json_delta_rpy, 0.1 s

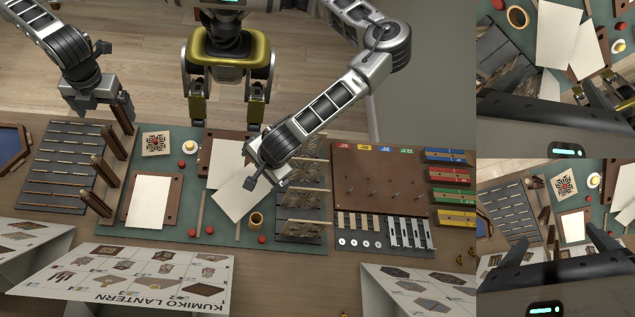R 406 -251 1102, 0 0 -100, 0 100 0, 110. L 467 129 986, -17 -12 -98, -69 -69 20, 110. Base. Camera 822 78 1746, -45 -1 -89, -8 100 3

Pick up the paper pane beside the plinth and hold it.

{"right": {"position": {"x": 0.2, "y": -3.3, "z": -6.6}}, "left": {"position": {"x": 2.2, "y": -3.5, "z": -18.8}, "rotation": {"roll": -0.1, "pitch": 0.5, "yaw": 1.3}}}
